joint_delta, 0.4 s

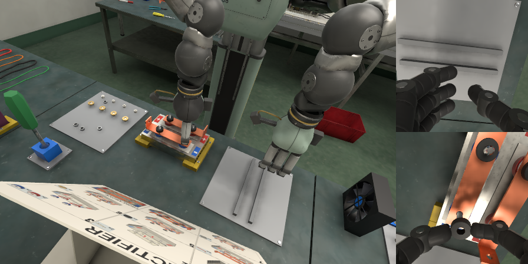R joints 103 1 -114 82 -68 16 -34, 536 37 87, 0 0 -100, -90 -43 0, 19, tips 0 -20 129, 23 90 138, 0 16 131, -23 90 138. L joints 111 47 -118 104 -74 11 148, 525 282 119, 0 -1 -100, -100 -5 0, 13, tips 0 16 145, 23 -15 146, 0 -15 147, -23 -15 147. Torso joints 726. Base. Camera 903 200 517, -66 -23 -72, -44 89 12

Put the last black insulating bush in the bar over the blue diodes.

R494496496492504497497486t500502499i500500500m500497498r500501499 L500500500500500500500501t500501500i500500500m500500500r500500500 B500500500
